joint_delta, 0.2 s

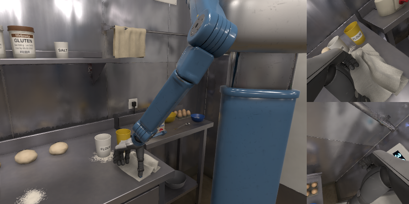R joints 74 12 -75 92 -141 91 -108, 782 106 1455, 0 0 -100, 100 0 0, 136, tips 21 -15 175, 30 148 177, 6 149 178, -18 150 173, -40 147 146. L joints -64 -4 31 87 142 -8 -105, -139 536 902, 0 1 -100, -68 -73 -1, 111, tips 19 0 177, 30 -132 178, 5 -133 178, -17 -133 172, -39 -135 152. Torso joints 845. Camera -953 330 1446, 96 13 -24, 13 -99 1

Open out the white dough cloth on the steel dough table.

R500500500500500500500500 L508482494517430504544497t504497501i500500500m501500500r500500500l500500500
